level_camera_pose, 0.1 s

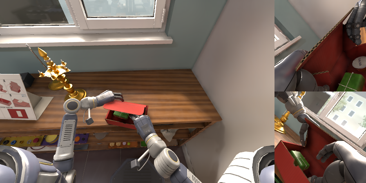R -13 518 225, -30 77 57, -36 -64 68, 42, tips 15 19 124, 24 75 125, 6 75 125, -10 40 66, -21 39 60. L -115 514 342, 44 85 29, -72 53 -45, 42, tips 14 -17 124, 24 -75 125, 6 -73 125, -10 -41 61, -22 -40 56. Base. Head 0 50. Camera 632, 0 77 64, 100 0 0
R497630306470577557464436568042t500500500i500500500m500500500r500500500l500500500 L471629336544585529428553455042t500500500i500500500m500500500r500500500l500500500 B500500500 E500500

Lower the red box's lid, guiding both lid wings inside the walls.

R496631305475584548461445574042m500499500l499500499 L471629336545584530428554456041t501498500i500500499m500499500r500500501l500500501
